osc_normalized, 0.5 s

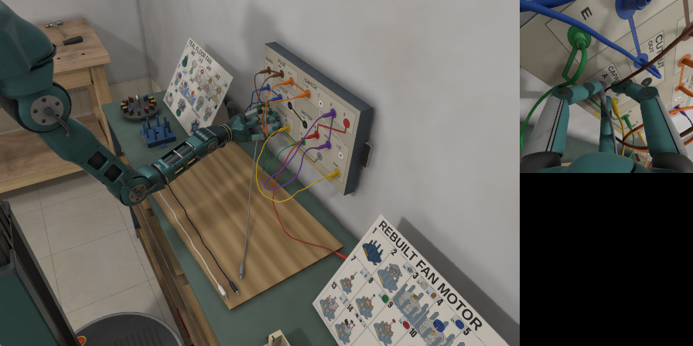R 710 127 1066, 96 -24 17, -29 -83 48, 18, tips 0 -18 153, 15 9 152, -15 9 152. Base. Camera 121 -834 1766, 38 67 -63, 88 -48 2

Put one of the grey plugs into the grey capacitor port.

[-0.048, 0.000, 0.003, 0.000, 0.000, 0.000, 0.74, 0.000, 0.000, 0.000, -0.015, -0.009, -0.001, 0.001, 0.000, 0.003, 0.000, 0.000, 0.000]
